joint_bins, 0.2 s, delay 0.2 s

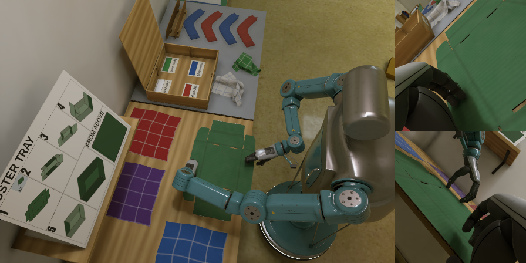R joints 50 28 -102 126 -31 -82 86, 375 -2 3, 44 17 -88, 82 33 47, 26, tips 17 19 106, 17 75 107, 6 44 75. L joints 70 10 -36 36 72 -79 -77, 624 128 18, 0 -1 -100, -8 100 -1, 58, tips 15 -10 125, 21 -83 126, 4 -83 126. Torso joints 250. Base. Camera 467 628 1256, 13 -50 -85, -97 -25 0

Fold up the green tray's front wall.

129 128 130 125 131 132 128 68 128 128 128 128 128 128 128 128 128 128 128 128 127 128 128 127 154 128 128 128 128 128 128 129 128 128 128 128 128 128
